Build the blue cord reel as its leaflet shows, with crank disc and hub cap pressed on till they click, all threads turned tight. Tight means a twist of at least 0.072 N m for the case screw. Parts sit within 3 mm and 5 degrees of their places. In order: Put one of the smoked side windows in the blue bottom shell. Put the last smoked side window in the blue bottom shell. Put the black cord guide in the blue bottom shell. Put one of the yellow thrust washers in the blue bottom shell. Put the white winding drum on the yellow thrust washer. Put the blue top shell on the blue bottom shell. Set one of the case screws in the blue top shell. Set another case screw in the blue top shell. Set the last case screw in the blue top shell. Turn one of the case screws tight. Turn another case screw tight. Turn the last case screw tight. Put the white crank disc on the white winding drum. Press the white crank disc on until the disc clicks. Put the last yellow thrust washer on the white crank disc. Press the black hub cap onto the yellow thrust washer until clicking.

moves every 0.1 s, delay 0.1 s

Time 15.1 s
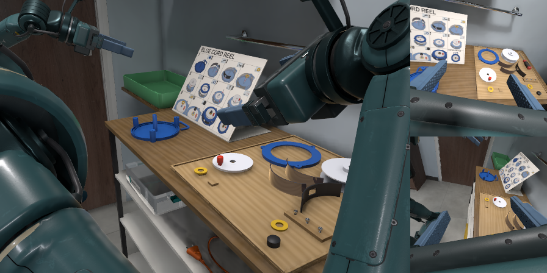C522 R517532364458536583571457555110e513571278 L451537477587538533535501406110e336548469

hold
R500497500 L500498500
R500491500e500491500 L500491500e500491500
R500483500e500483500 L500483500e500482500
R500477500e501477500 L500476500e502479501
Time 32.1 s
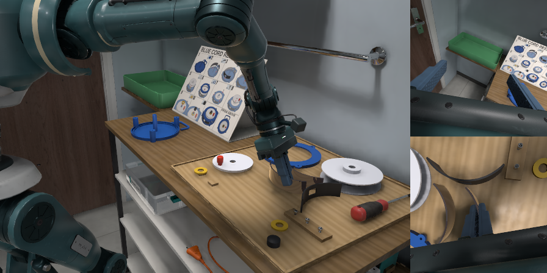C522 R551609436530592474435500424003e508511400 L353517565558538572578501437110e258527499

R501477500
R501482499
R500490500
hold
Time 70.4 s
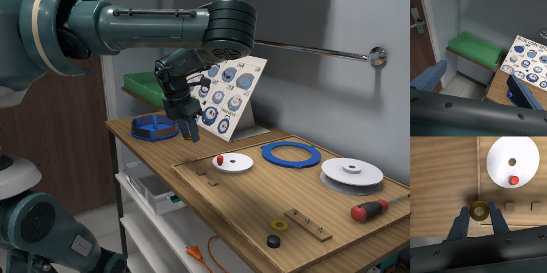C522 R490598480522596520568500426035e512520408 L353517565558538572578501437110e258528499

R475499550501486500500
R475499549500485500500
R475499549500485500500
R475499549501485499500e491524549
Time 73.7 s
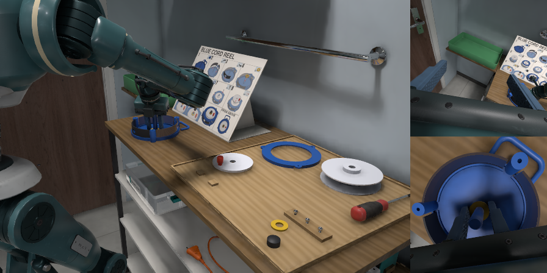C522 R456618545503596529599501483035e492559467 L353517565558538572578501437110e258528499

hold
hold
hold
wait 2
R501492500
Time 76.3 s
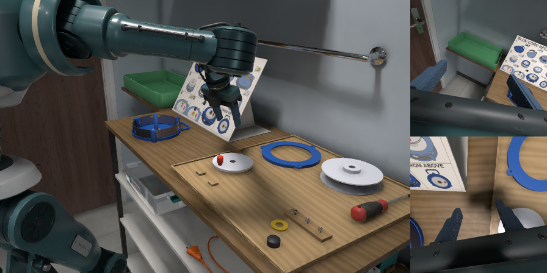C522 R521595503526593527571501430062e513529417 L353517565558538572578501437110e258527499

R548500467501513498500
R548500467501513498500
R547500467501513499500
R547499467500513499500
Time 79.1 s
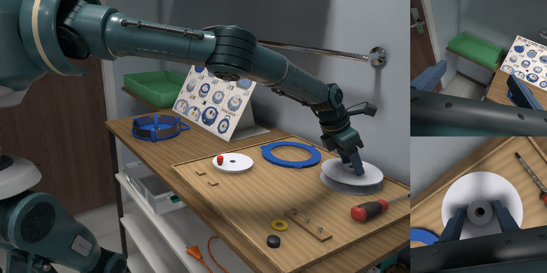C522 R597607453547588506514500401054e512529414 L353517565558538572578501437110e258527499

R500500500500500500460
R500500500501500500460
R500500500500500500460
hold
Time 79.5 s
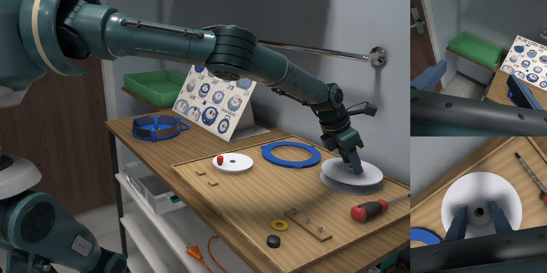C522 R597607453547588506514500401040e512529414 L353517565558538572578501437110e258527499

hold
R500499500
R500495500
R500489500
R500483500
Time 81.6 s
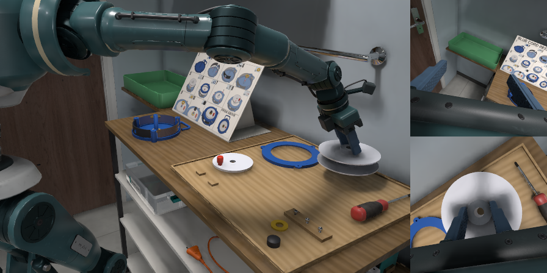C522 R590592457546588511524500403040e511517406 L353517565558538572578501437110e258528499

R457490527500487501500
R454494527500486501500
R452497528500486501500
R452499528500486501500
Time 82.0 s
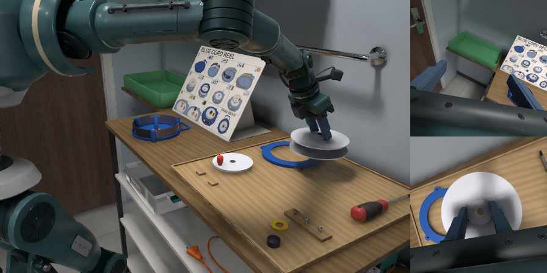C522 R575589466543588518540500408040e509512402 L353517565558538572578501437110e258527499

R451499529500486501500
R451499529501486500500
R452499528501486500500
R452500527500486500500
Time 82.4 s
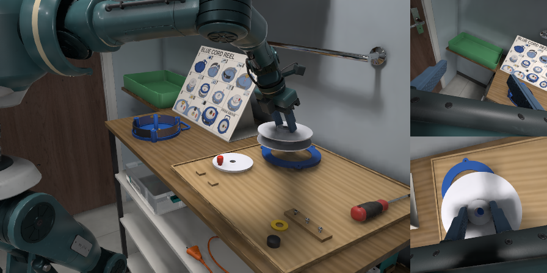C522 R552588479538588528560500420040e508510400 L353517565558538572578501437110e258527499

R452500528500486501500
R451499529500486501500
R451499528500486500500
R452499529500486500500
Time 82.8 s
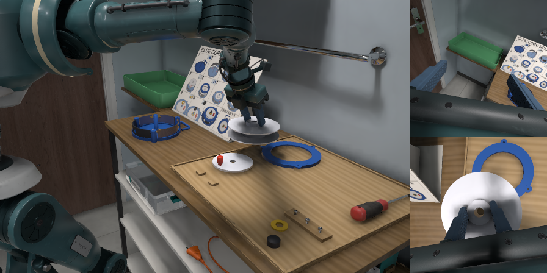C522 R534589489531589533573500432040e509512402 L353517565558538572578501437110e258527499

R453499529500485500500
R456499530500486500500
R458499531501486500500
R461499532501486500500
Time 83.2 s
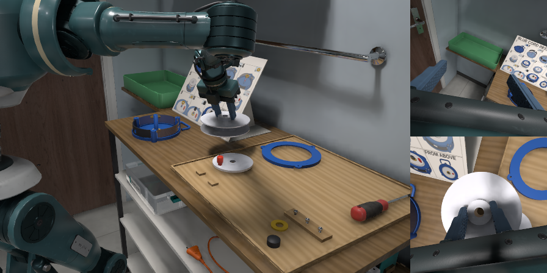C522 R514589501524589539586499449040e512520409 L353517565558538572578501437110e258527499

R464499533500486500500
R465499535500486500500e502527534
R466500535500486500500e500524536
R467501532500487500500
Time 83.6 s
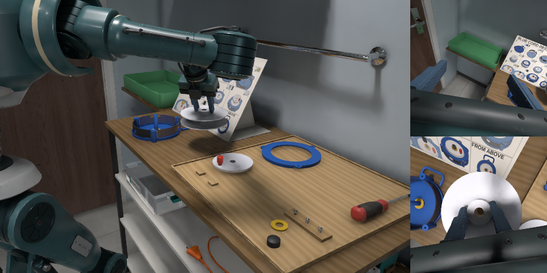C522 R498589515515589543595499468040e513532421 L353517565558538572578501437110e258527499

R470503528500490500500
R477505520500494500500
R485507512
R492505505
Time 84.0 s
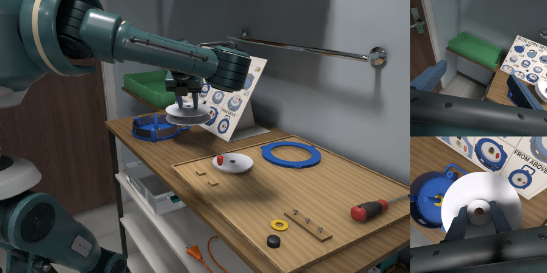C522 R486590527509589544598499482040e512541435 L353517565558538572578501437110e258527499

hold
hold
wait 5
R500499501
hold
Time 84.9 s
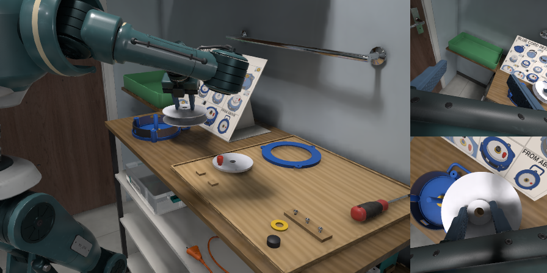C522 R484592528508589545598499482040e511542437 L353517565558538572578501437110e258527499

R500499500
hold
R499500500
R493500505
R484499510
R473499518501500500500
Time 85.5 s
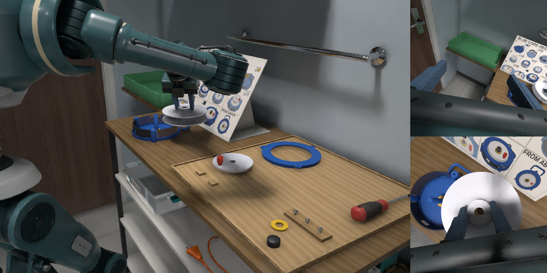C522 R483591529508589545598500483040e511543438 L353517565558538572578501437110e258527499

R463499524
R456499528501500500500
R456499528502500500500
R464500523
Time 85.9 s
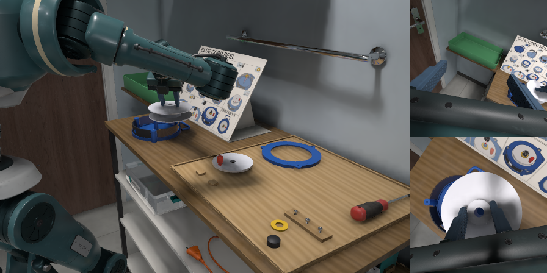C522 R469591538508589545598500483040e505550452 L353517565558538572578501437110e258527499

R474502516
R485506509
R494511503
R499511500
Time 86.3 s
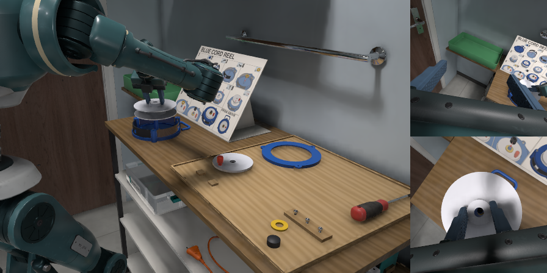C522 R457593546508588547598500482040e498555463 L353517565558538572578501437110e258527499

R500511500e501500497
R500515500 Le501502501
R500520500
R499524500
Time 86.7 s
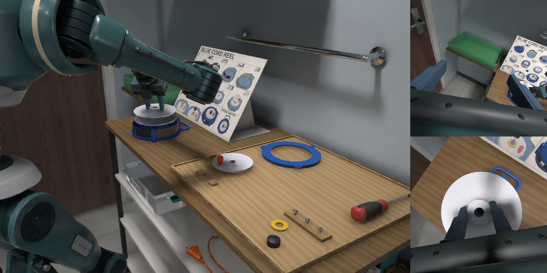C522 R457599546508588547598500482040e497556462 L353517565558538572578501437110e258528499

R499524499
R500520499
R500513500
R500506500
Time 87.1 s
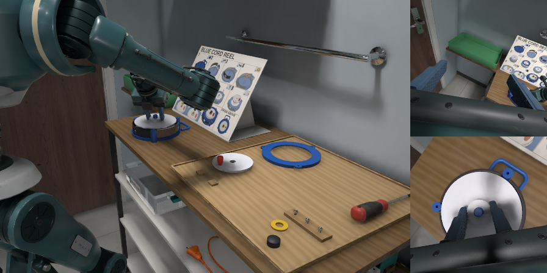C522 R457608545508588547598500482040e496559461 L353517565558538572578501437110e258528499

hold
R500502499500499501500
hold
hold
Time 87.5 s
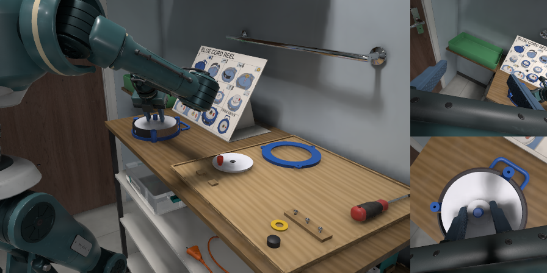C522 R457609546508588547599500483040e496559460 L353517565558538572578501437110e258528499

hold
R500503499499500500517
hold
hold
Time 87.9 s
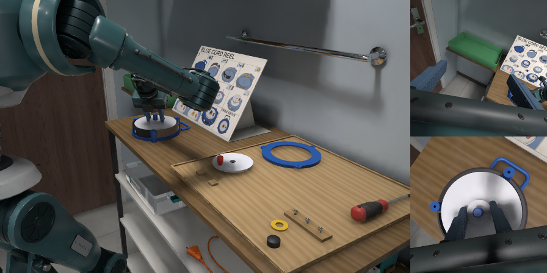C522 R457609546507588547599501483048e496559460 L353517565558538572578501437110e258528499

hold
hold
R501502500
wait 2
R501494500
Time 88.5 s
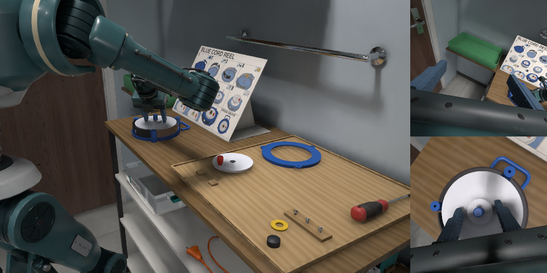C522 R457609546507588547599501483057e496559460 L353517565558538572578501437110e258528499

R501485499
R502474499
R506471498500501500488
R517477492500503500500
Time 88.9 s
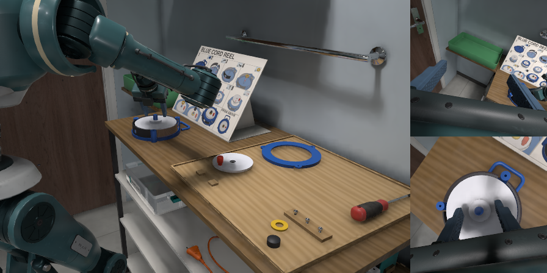C522 R457602545508588547599501483056e497557461 L353517565558538572578501437110e259528499

R529487485500505500500
R540495478500506500500
R546499475500507500500
R550501473499507500500
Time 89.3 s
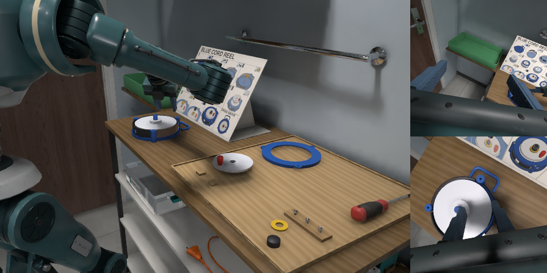C522 R470596538511588546597500476045e503552453 L353517565558538572578501437110e258528499

R550502474499507500500
R549502474500507500500
R550502473500507500500e511475463
R550502473500507500500
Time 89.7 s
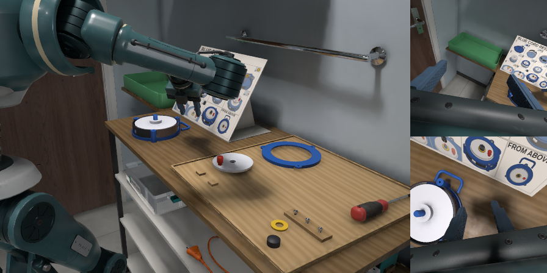C522 R491597527516588544594500466045e510545436 L353517565558538572578501437110e259528499

R549502473499508500500
R550502472499508500500
R550501473500507500500
R549502473500507500500
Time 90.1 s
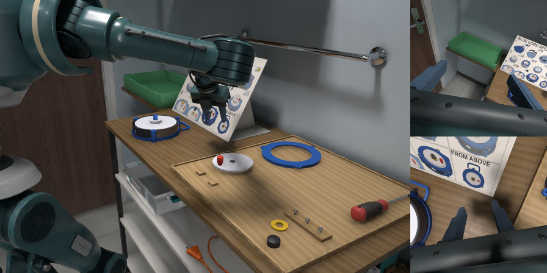C522 R512597516521588542590500456045e513535423 L353517565558538572578501437110e258528499

R549502473499507500500
R550502473499508500500
R549502472499508500500
R549502472500507500500
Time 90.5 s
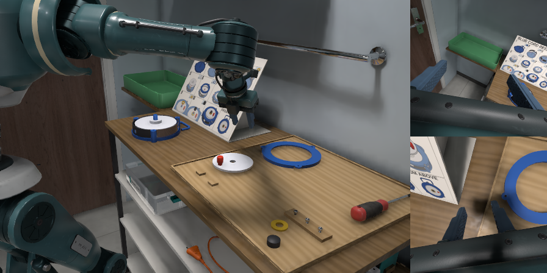C522 R533598505525589539584500446045e513527414 L353517565558538572578501437110e258528499

R550502472500507500500
R549502473499507500500
R549501473499508500500
R549502472499508500500
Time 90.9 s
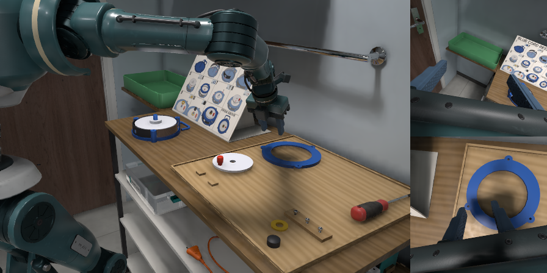C522 R554598493528589536578500438045e512522410 L353517565558538572578501437110e258528499

R548504473499507500500
R544509475500505500500
R538513478500504499500
R528515484
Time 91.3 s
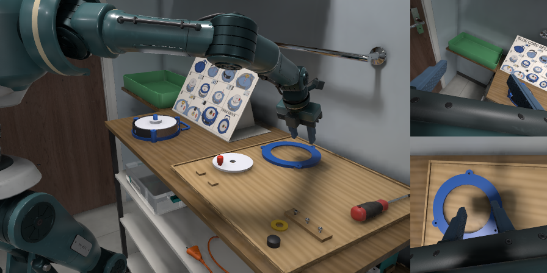C522 R574600483531589533573501431045e512524411 L353517565558538572578501437110e258528499

R518513490
R508508495
hold
hold
